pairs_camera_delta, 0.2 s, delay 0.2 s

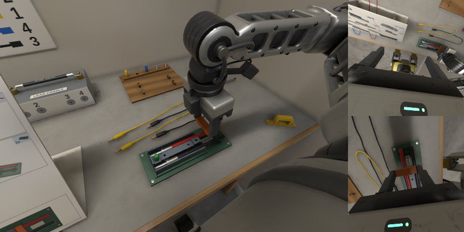R 79 17 379, 14 62 78, 45 66 -60, 58. L -209 -117 79, 0 68 73, 86 -37 34, 110. Base. Head -30 47. Camera 373, 0 -68 -73

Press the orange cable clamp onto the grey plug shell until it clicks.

R: position x=-20 y=+27 z=-2 rotation rx=-0.7 ry=-0.6 rz=+0.1 grip=-10 | L: position x=+0 y=+0 z=+0 | base forward=+0 left=+0 turn_left=+0.0 | head pan=+0.0 tilt=-0.1
